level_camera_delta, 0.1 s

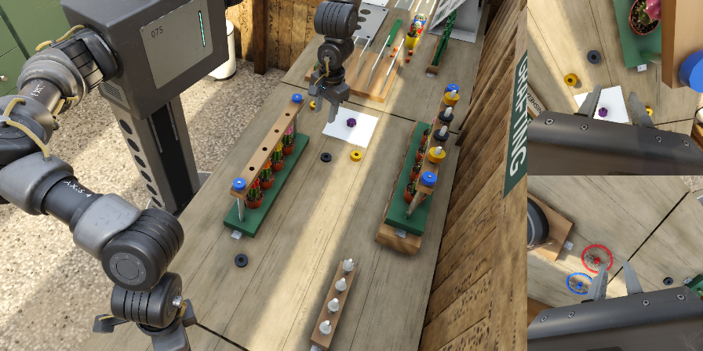R -156 692 181, 0 100 0, -39 0 92, 28. L 178 726 819, 0 100 0, -61 0 79, 48. Camera 847, 0 78 63, 100 0 0

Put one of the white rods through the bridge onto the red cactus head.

R506500501500499500500 L501500504500499500500
